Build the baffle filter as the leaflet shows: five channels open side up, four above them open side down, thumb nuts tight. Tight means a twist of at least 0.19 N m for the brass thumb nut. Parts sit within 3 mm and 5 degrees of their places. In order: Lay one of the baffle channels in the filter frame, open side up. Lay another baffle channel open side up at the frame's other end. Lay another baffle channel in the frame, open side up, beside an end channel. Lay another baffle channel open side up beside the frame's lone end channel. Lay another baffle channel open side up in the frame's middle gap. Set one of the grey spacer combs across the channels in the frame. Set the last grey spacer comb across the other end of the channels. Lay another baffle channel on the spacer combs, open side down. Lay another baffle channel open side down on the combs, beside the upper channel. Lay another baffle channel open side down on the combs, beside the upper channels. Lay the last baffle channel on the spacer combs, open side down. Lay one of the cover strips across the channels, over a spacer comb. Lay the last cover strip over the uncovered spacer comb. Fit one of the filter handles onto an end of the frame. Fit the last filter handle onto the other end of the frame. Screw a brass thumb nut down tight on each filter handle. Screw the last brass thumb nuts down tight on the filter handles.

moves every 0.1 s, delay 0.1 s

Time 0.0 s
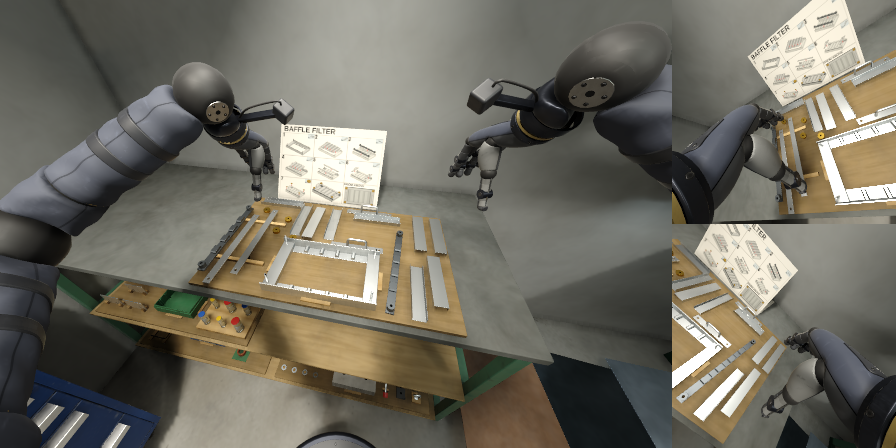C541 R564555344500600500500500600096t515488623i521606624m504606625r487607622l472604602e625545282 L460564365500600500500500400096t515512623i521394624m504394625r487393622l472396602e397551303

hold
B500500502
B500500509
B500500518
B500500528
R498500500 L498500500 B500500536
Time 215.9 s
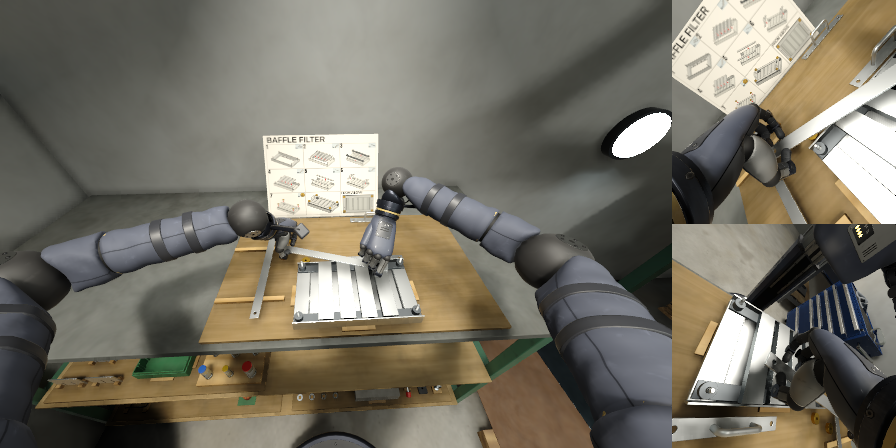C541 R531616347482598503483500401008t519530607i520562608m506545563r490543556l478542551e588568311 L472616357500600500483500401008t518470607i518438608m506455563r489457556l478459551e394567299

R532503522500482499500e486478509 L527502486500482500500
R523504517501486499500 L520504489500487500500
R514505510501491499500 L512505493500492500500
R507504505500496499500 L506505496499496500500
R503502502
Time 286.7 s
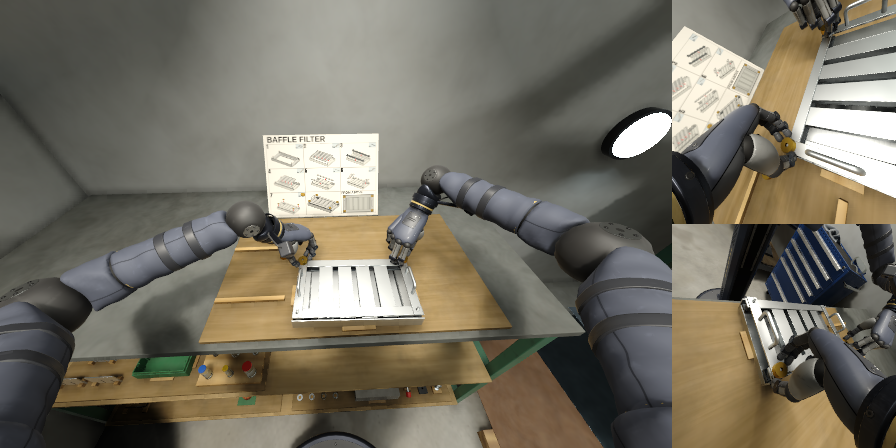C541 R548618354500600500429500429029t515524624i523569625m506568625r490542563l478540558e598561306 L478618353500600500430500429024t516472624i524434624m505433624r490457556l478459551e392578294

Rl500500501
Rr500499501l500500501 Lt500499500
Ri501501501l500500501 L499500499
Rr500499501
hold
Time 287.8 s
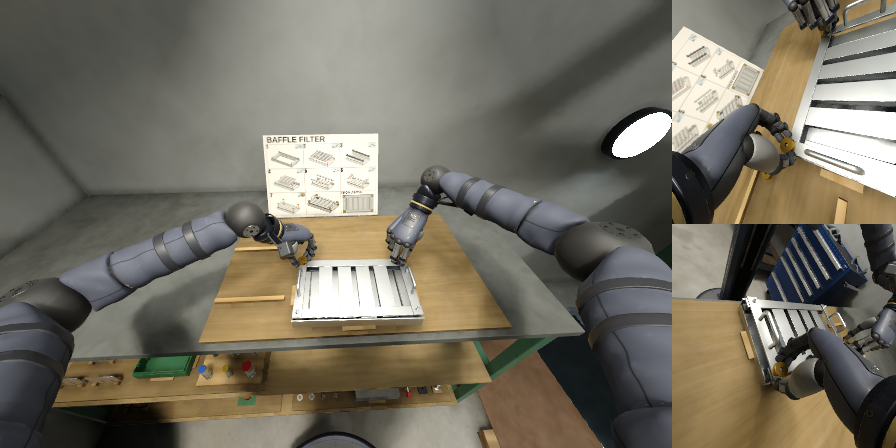C541 R548618354500600500429500429021t515528625i525563626m507565626r490540566l478539560e598561307 L478618353500600500430500429022t516471625i523434626m507434626r490460566l479461560e392578294

Rt501515495i498492497m499492496r500500498l501500498 Lt502481493i499510497m499509496r500500497l500500497
Rt502522492i498489496m499488495r500500497 Lt501483494i499509497
Rt502517495i498491497m500491497l501500497 Lt501483494i499510497m499509497r500500497l501500497
Rr500500497l501500497 Lm500509497r500500497
Rt501516495r500500497 Lt502482494l501499498
Rl501500498 Lr500500497l500500498
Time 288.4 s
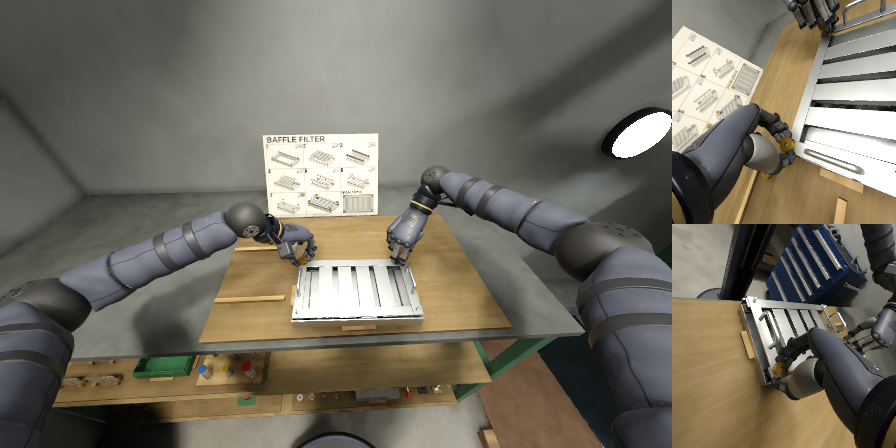C541 R548618354500600500429500429018t515530624i524563625m506563625r490540562l479539556e598561306 L478618353500600500429500429018t516469624i524435625m506436625r490460561l479461556e392578294

Rr500500497l500500498
Lr500499497l500500498
Rr500501497l500500498
R500500500500501500500 L500500500500501500500
R500499500500507500500r500501498l500501498 L500500500500508500500r499499498l500499498
R501499500500514500500 L500500500500514500500
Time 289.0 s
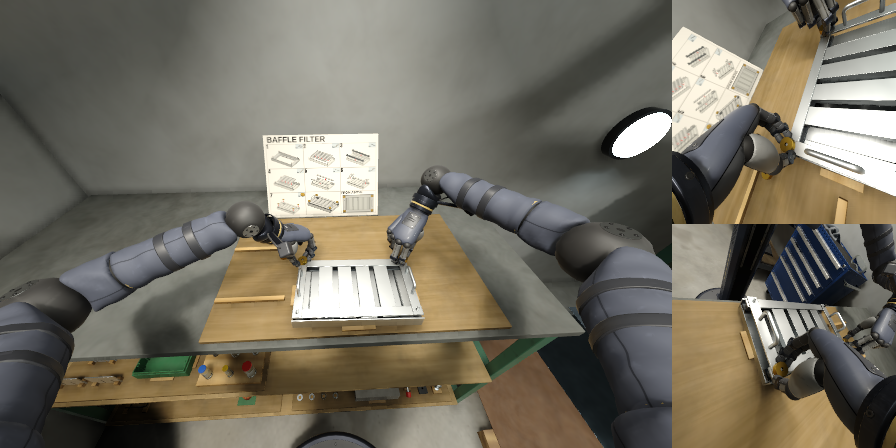C541 R548618354500600500426500432018t515530624i524563625m506563625r490541557l479539553e599562306 L478618353500600500426500433018t516469624i524435625m506436625r490459557l479460552e392578294

R501500500500517500500 L501500500500516500500
R500499501500517500500t503518494i498490497m499490496r499501499l500501499 L501500499500517500500
R500499501501517500500t505521493i498489497m499488495 L500500499500518500500t499480493i499511497r500498500l500499500
R500499501501516500500t506523492i498488496m499487494r500502499l500501499e513498491 L500500499500516500500t498478492i498512496m500509496
R500499501500510500500t507523492 L501500499500509500500t497477491i498513496m500510496
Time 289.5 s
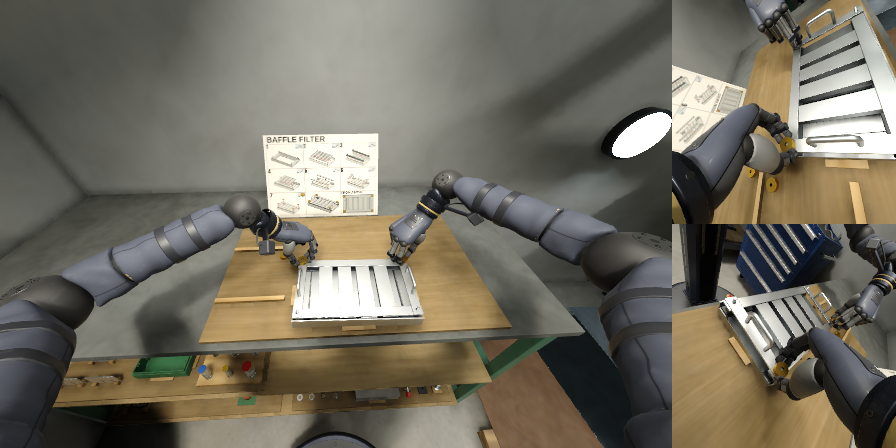C541 R548619354500600500409500458017t511531623i524562625m506564625r490542556l478541551e607562301 L477618353500600500409500458017t520468624i524435625m505437625r490457556l478458551e393578295

Rl500501500 Lt496477491
Rt509523492
hold
R500499501501502500500 L501500499499502500500t494478491r500500499
R500499501501508500500 L501500499499508500500
R500499501500514500500 L501500499500515500500
